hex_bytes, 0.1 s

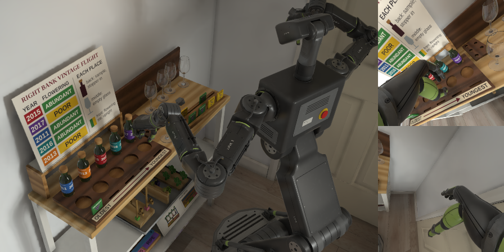R 501 924 1742, 0 100 0, -35 0 94, 96, tips 15 -12 123, 21 106 124, 4 106 125, -13 107 122, -28 104 102. L -122 1088 1213, -6 100 5, 83 8 -55, 22, tips 15 -29 124, 24 -65 125, 6 -65 125, -10 -40 66, -22 -39 59. Base. Camera 1256, 3 65 76, 100 -4 0

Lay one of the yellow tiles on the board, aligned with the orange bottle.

8028048018008008000008008008008008008008008008008008008008008008009167C47C97F57F8813C6E800800800800800800800800800800800800800800800800800800
